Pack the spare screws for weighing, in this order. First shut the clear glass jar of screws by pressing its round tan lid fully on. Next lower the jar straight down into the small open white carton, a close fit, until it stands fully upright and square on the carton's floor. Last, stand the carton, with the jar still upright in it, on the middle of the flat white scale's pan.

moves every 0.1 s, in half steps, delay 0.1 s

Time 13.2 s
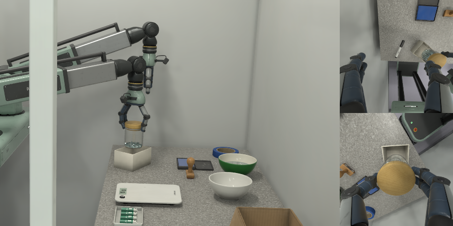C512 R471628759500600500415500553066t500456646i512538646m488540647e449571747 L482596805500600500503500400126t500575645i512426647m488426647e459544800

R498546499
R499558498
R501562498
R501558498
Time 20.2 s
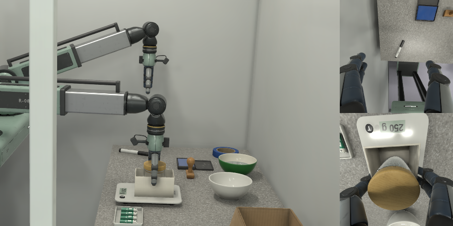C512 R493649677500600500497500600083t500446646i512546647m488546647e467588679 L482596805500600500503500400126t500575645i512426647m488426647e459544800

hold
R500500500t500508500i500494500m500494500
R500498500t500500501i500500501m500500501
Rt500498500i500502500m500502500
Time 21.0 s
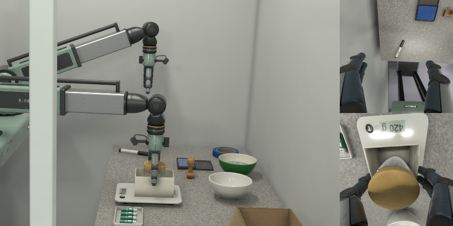C512 R493648677500600500498500600106t500435645i512558647m488558647e467588679 L482596805500600500503500400126t500575645i512426647m488426647e459544800

R498438499t500498500i500507500m500508500
R498406499
R496384499
R481376501
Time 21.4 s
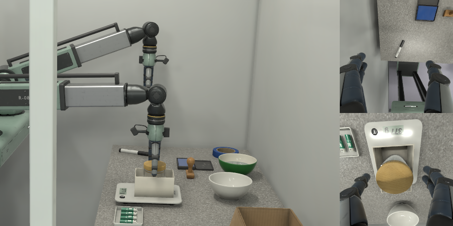C512 R492635677500600500497500600115t500433645i512565647m488566647e467577679 L482596805500600500503500400126t500575645i512426647m488426647e459544800

R464380502
R449400504
R445420505
R458450503
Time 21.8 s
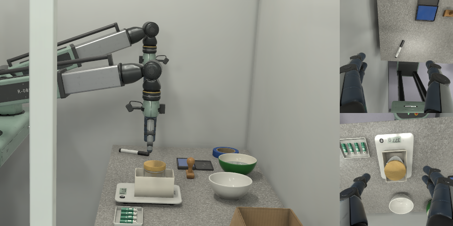C512 R485617678501600500498500600115t500433645i512565647m488566647e461562680 L482596805500600500503500400126t500575645i512426647m488426647e459544800

hold
hold
hold
hold
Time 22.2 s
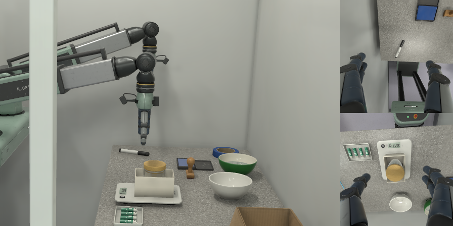C512 R483615678500600500498500600115t500433645i512565647m488566647e458560680 L482596805500600500503500400126t500575645i512426647m488426647e459544800

hold
hold
hold
hold
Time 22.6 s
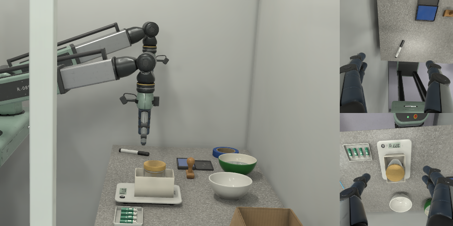C512 R483615678500600500498500600115t500433645i512565647m488566647e458560680 L482596805500600500503500400126t500575645i512426647m488426647e459544800

hold
hold
hold
hold
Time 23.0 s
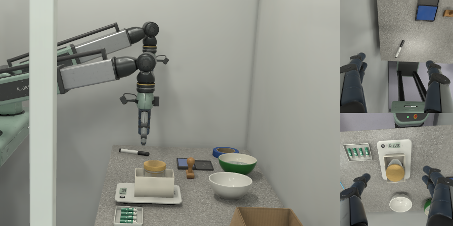C512 R483615678500600500498500600115t500433645i512565647m488566647e458560680 L482596805500600500503500400126t500575645i512426647m488426647e459544800

done
